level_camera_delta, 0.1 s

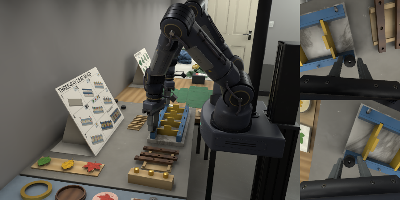R 109 499 1525, 0 100 0, 23 0 -97, 36. L 30 498 1155, 0 100 0, -51 0 -86, 36. Base. Camera 570, 1 31 95, 100 -3 0

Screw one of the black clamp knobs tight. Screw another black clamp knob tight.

R500500501500500500500 L500500500500500500500 B500500500
